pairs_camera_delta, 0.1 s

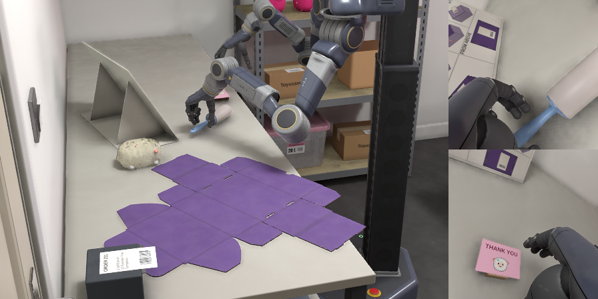R 36 -310 2291, 3 91 41, -100 0 8, 96, tips 15 -12 123, 21 106 124, 4 106 125, -13 107 122, -28 104 102. L -71 -92 2043, 3 91 41, 78 23 -58, 44, tips 15 -18 124, 23 -77 126, 6 -76 125, -10 -40 66, -21 -39 59. Base. Camera 792, -3 -91 -41

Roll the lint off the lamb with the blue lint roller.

L: position x=+0 y=+11 z=+5 rotation rx=+0.0 ry=-0.1 rz=+0.1 grip=+1 thumb thumb_x=+0 thumb_y=+1 thumb_z=+0 index index_x=+0 index_y=+0 index_z=+0 middle middle_x=+0 middle_y=+0 middle_z=+0 ring ring_x=+0 ring_y=+0 ring_z=+0 little little_x=+0 little_y=+0 little_z=+0 | base forward=+0 left=+0 turn_left=+0.0
